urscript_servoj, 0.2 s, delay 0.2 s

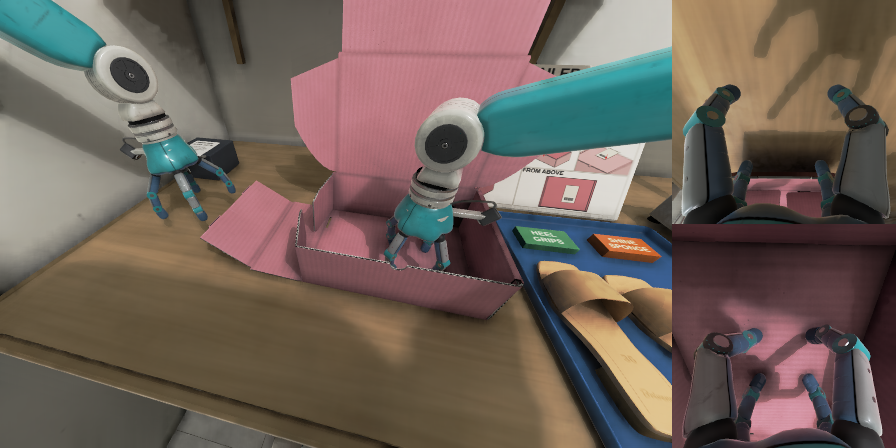R joints 70 21 -89 76 76 -68 -62, 441 -60 15, 0 0 -100, -70 72 1, 67, tips 0 -39 123, 39 0 123, 0 41 123, -40 0 123. L joints 84 61 -121 84 117 -40 -114, 470 368 57, -1 -14 -99, 73 68 -10, 118, tips 0 66 123, 66 0 123, 0 -66 123, -66 0 124. Torso joints 481. Base. Head 12 41. Camera 156 16 322, 74 15 -66, 20 -98 0
servoj([1.2198, 0.3710, -1.5536, 1.3311, 1.3177, -1.1899, -1.0884]) # right
rq_move(120) # right
set_thumb([0.000, -0.039, 0.123]) # right
set_index([0.039, 0.000, 0.123]) # right
set_middle([0.000, 0.041, 0.123]) # right
set_ring([-0.040, 0.000, 0.123]) # right
servoj([1.4637, 1.0628, -2.1138, 1.4718, 2.0499, -0.7042, -1.9921]) # left
rq_move(16) # left
set_thumb([0.000, 0.066, 0.123]) # left
set_index([0.066, 0.000, 0.123]) # left
set_middle([0.000, -0.066, 0.123]) # left
set_ring([-0.066, 0.000, 0.124]) # left
set_torso([0.481])
set_base([0.000, 0.000, 0.0000])
set_head([0.2015, 0.7204])

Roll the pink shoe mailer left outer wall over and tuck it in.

servoj([1.1985, 0.3506, -1.5702, 1.2997, 1.3008, -1.1680, -1.0914]) # right
rq_move(118) # right
set_index([0.039, 0.000, 0.125]) # right
set_middle([0.000, 0.042, 0.124]) # right
set_ring([-0.051, 0.000, 0.124]) # right
servoj([1.3969, 1.0165, -2.0799, 1.4272, 2.0563, -0.6763, -2.0033]) # left
set_middle([0.000, -0.066, 0.124]) # left
set_ring([-0.066, 0.000, 0.123]) # left
set_torso([0.480])
set_base([0.000, 0.000, 0.0001])
